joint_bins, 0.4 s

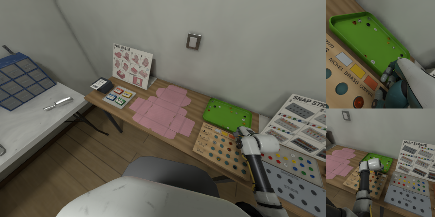R joints -8 31 108 18 -62 21, 414 -382 839, 0 0 -100, 99 -16 0, 10, tips 18 29 107, 17 65 108, 7 43 74, -10 41 65, -22 39 59. Torso joints 404. Base. Camera 67 10 1498, 58 13 -80, 20 -98 -1

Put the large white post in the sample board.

145 138 112 185 132 55 29 128 128 128 128 128 128 128 128 128 128 128 128 128 128 128 128 128 128 128
